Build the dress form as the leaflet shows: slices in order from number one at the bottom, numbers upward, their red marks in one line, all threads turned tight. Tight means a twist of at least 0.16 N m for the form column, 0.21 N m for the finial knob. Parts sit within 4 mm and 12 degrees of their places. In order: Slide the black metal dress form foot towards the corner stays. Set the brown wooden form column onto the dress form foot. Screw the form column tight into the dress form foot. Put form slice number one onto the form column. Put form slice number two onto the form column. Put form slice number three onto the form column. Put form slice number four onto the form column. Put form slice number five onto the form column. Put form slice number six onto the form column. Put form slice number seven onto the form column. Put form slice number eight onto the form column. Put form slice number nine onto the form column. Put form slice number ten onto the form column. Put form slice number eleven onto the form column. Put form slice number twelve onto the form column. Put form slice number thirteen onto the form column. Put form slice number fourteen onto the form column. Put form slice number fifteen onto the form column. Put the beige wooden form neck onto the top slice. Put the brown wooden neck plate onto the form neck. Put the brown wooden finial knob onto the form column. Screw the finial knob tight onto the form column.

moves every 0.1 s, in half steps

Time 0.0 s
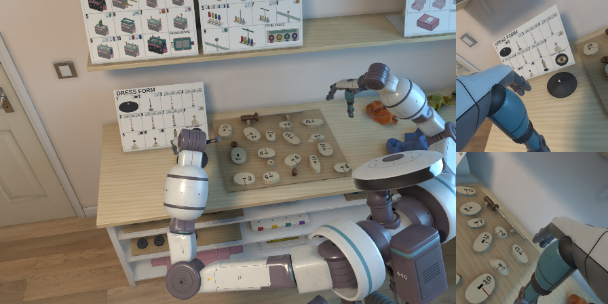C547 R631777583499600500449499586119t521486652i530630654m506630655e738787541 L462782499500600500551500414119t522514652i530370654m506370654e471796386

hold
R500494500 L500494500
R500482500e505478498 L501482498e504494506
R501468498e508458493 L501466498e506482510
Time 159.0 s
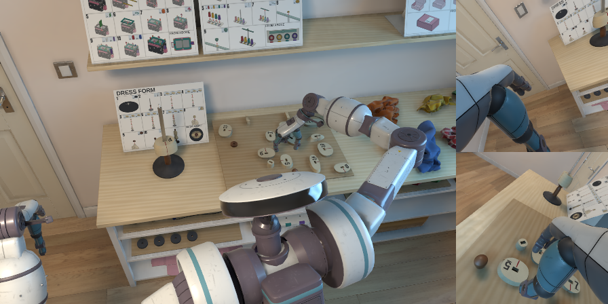C547 R571817555504600492401503487045t521513653i522602655m509554592e660739480 L355763409500600500538500407119t522514652i530370654m506370654e384791310

Re494474506
Re494468504
Re491466508
Re492468506
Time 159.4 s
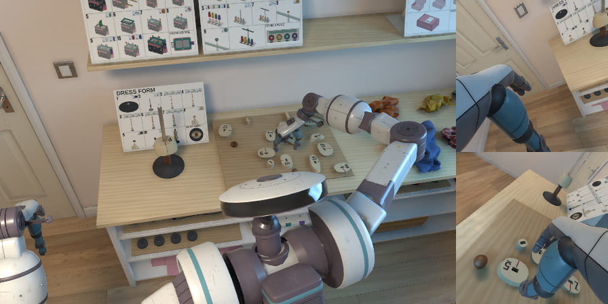C547 R571817555504600492401503487045t521513653i522602655m509554592e659733481 L355763409500600500538500407119t522514652i530370654m506370654e384791310

Re492468506
Re489464507
Re487464506 Le501500503
Re485462506
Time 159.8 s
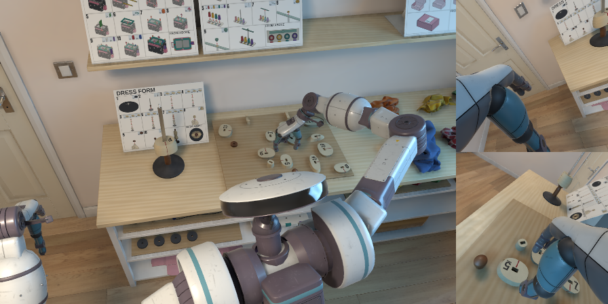C547 R571817555504600492401503487045t521513653i522602655m509554592e657726482 L355763409500600500538500407119t522514652i530370654m506370654e384791310

Re482464509
Re483462507
Re483466507
hold
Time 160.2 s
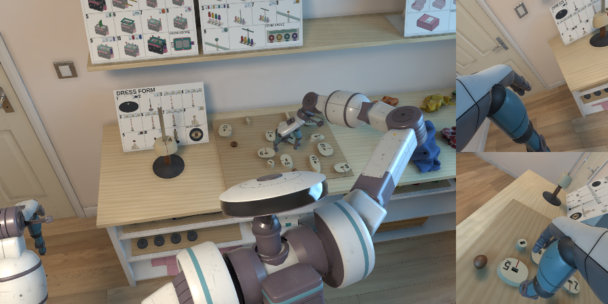C547 R571817555504600492401503487045t521513653i522602655m509554592e653718483 L355763409500600500538500407119t522514652i530370654m506370654e385791310

hold
hold
hold
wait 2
Re505508497
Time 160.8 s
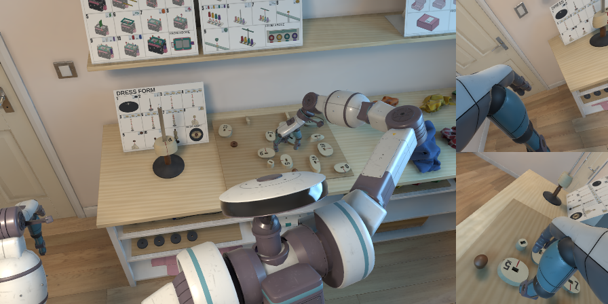C547 R571817555504600492401503487045t521513653i522602655m509554592e653718483 L355763409500600500538500407119t522514652i530370654m506370654e384791310

Re511528498
Re516538495
Re516540495
Re515536494 Le500498500
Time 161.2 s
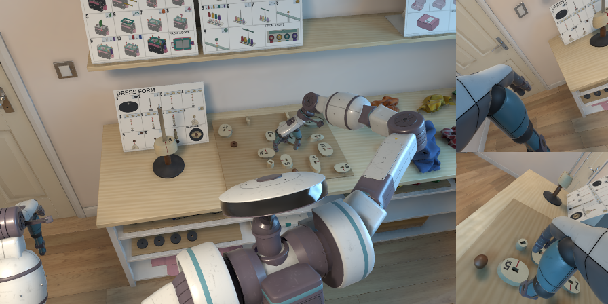C547 R571817555504600492401503487045t521513653i522602655m509554592e656724482 L355763409500600500538500407119t522514652i530370654m506370654e384791310

Re513536494 Le500498500
Re510536495
Re510538495
Re508534496
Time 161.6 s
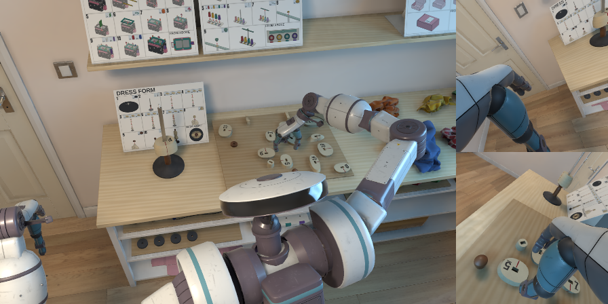C547 R571817555504600492401503487045t521513653i522602655m509554592e658732481 L355763409500600500538500407119t522514652i530370654m506370654e385791310

Re508538496
Re508536494
Re506532496
hold
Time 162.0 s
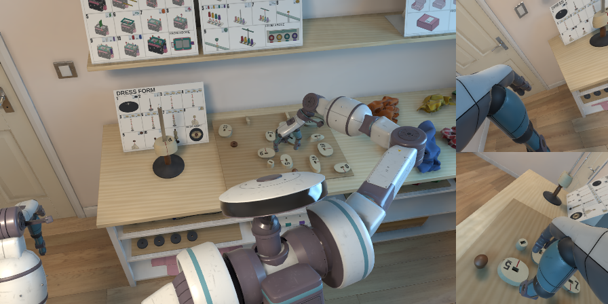C547 R571817555504600492401503487045t521513653i522602655m509554592e660739480 L355763409500600500538500407119t522514652i530370654m506370654e384791310

hold
hold
hold
hold
hold
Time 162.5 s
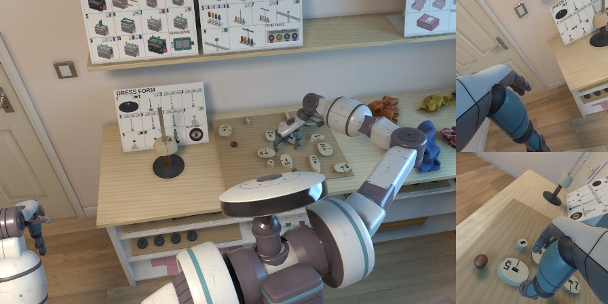C547 R571817555504600492401503487045t521513653i522602655m509554592e660739480 L355763409500600500538500407119t522514652i530370654m506370654e384791310

Re497482503
Re494466504
Re491464508
Re492466506
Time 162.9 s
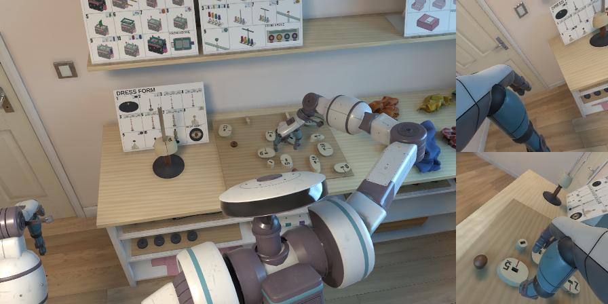C547 R571817555504600492401503487045t521513653i522602655m509554592e659734481 L355763409500600500538500407119t522514652i530370654m506370654e384791310

Re492468506
Re489462507
Re487464506 Le501500498
Re485462508 Le500498500
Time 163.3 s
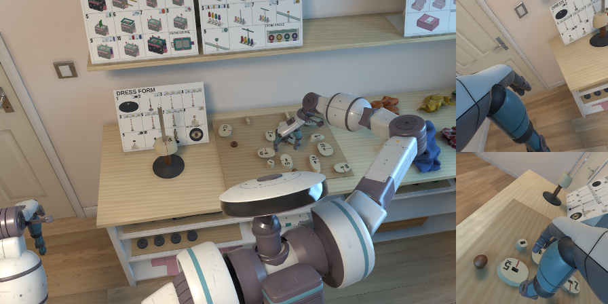C547 R571817555504600492401503487045t521513653i522602655m509554592e657727482 L355763409500600500538500407119t522514652i530370654m506370654e384791310

Re485464506
Re483462507
Re484462505
hold
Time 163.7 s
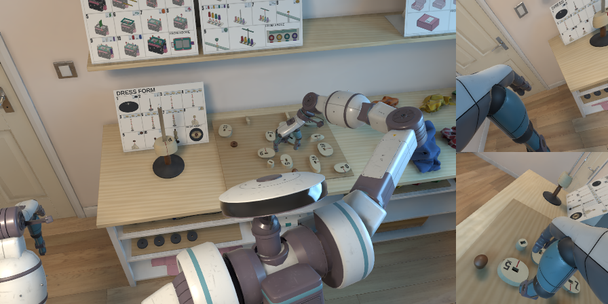C547 R571817555504600492401503487045t521513653i522602655m509554592e654719483 L355763409500600500538500407119t522514652i530370654m506370654e384791310

hold
hold
hold
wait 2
Re505508497
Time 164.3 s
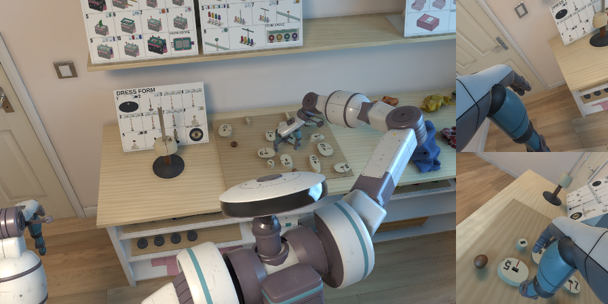C547 R571817555504600492401503487045t521513653i522602655m509554592e653718483 L355763409500600500538500407119t522514652i530370654m506370654e384791310

Re512524496
Re514534496
Re516540495
Re516538495
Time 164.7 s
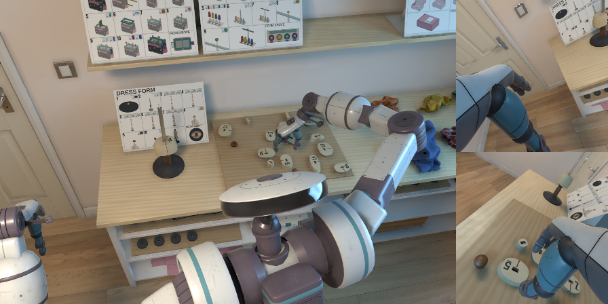C547 R571817555504600492401503487045t521513653i522602655m509554592e656724482 L355763409500600500538500407119t522514652i530370654m506370654e385791310

Re513536494 Le500500500
Re510536495
Re510538495
Re508534496
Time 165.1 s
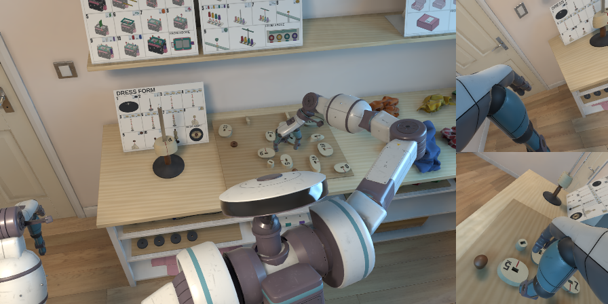C547 R571817555504600492401503487045t521513653i522602655m509554592e658732481 L355763409500600500538500407119t522514652i530370654m506370654e385791310

Re508538496
Re509532492
Re506532496
hold
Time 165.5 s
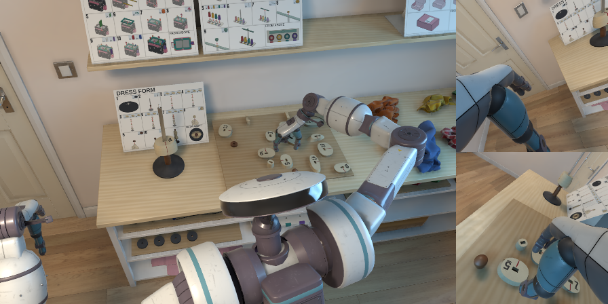C547 R571817555504600492401503487045t521513653i522602655m509554592e660739480 L355763409500600500538500407119t522514652i530370654m506370654e384791310

hold
hold
hold
R501502498496530501500t500501500i500499500
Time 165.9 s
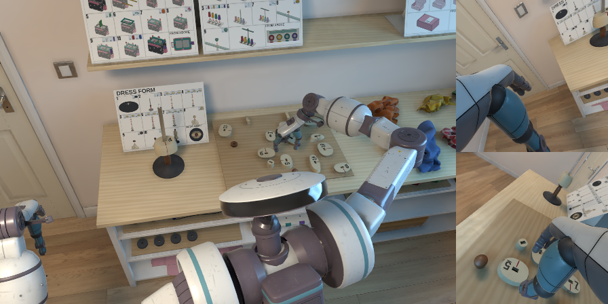C547 R571817555504600492401503487045t521513653i522602655m509554592e660739480 L355763409500600500538500407119t522514652i530370654m506370654e384791310

R502504494491562501500t500502500i500498500
R507504492490576505500t501507500i501493500m500500498
R505502491494576506500t500501500i500499500m500500501
R504502493494576506500e548490451
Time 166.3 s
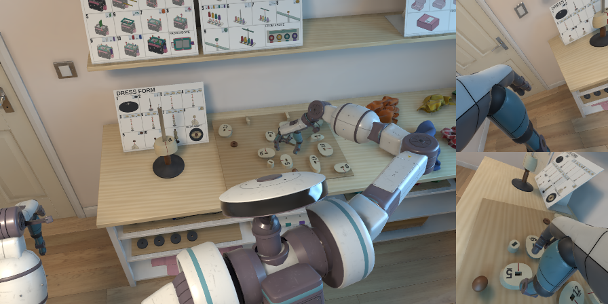C547 R571818553497599485406502535038t522517653i522598655m509554591e669739472 L355763409500600500538500407119t522514652i530370654m506370654e384791310

R503502492495574509500e543486453
R502502494497568509500t500499500
R504502493497562508500
R504502493497558508500
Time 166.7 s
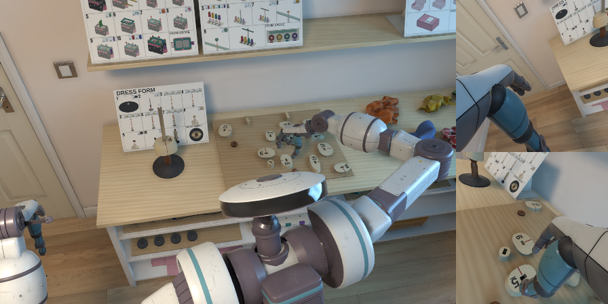C547 R571819552484598485434501575042t521515653i522600655m509554593e676738463 L355763409500600500538500407119t522514652i530370654m506370654e384791310

R502500494499556508500
R503502492499556508500
R501502492499556508500
R501502492499558508500e510518484
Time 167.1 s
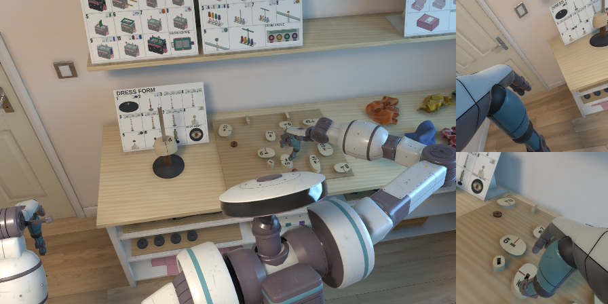C547 R571819551474596492469499595042t521515653i522600655m509554593e680738458 L355763409500600500538500407119t522514652i530370654m506370654e384791310

R501502492502560507500e506526489
R503504492502566507500e501524498
R501502492506570508500e493522508
R499502491506574508500e482522523
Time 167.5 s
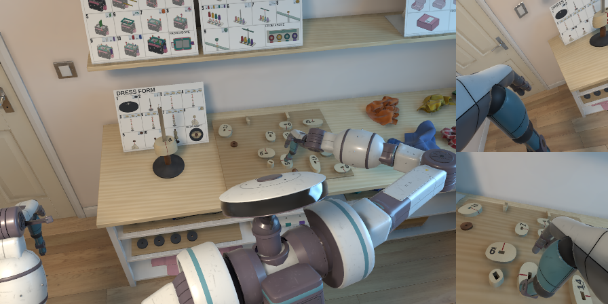C547 R572819550467594504509499600042t521515653i522601655m509554593e680743458 L355763409500600500538500407119t522514652i530370654m506370654e384791310

R498504489506576508500
R498504489506576506500
R495504490509576505500
R496506488509576503500
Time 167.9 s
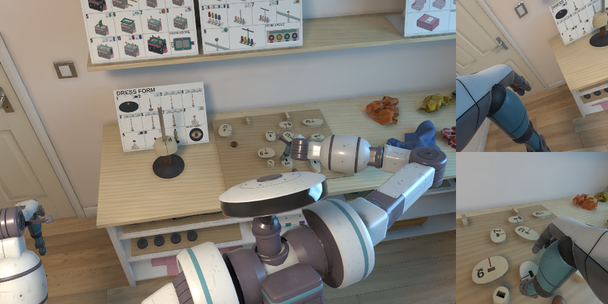C547 R572819549470591529565497576042t521515653i522601655m509554593e673748466 L355763409500600500538500407119t522514652i530370654m506370654e384791310

R494506487508578501500e422534575
R494506487508578501500e413534576
R492506487508576501500e409538571
R494512475505560497500e428536552
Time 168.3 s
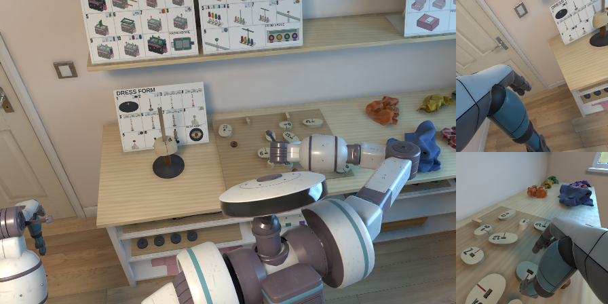C547 R571820547488587547595497530042t521515653i522601655m509554593e658755480 L355763409500600500538500407119t522514652i530370654m506370654e384791310

R496514463503540497500e452528530
R499514470501522496500
hold
R501502498
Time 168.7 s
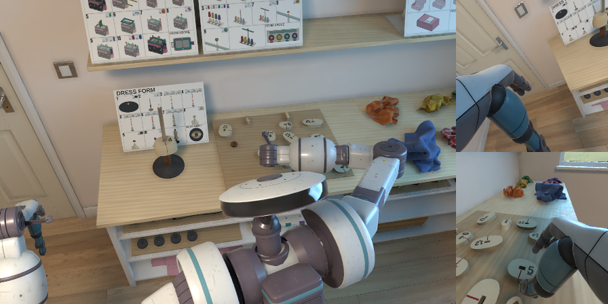C547 R571822542498586551599496511042t521515653i522601655m509554593e651759484 L355763409500600500538500407119t522514652i530370654m506370654e384791310

hold
R502502501
R504518514
R507532530
